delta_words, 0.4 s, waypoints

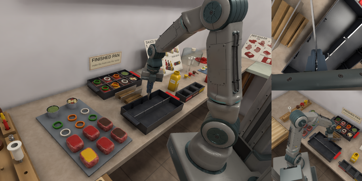R 129 466 763, 0 100 0, 100 0 -4, 2. Base. Camera 578, 6 53 85, 99 -12 0

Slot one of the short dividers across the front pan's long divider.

R right 68 near 11 ccw 26 close 2 B500500500
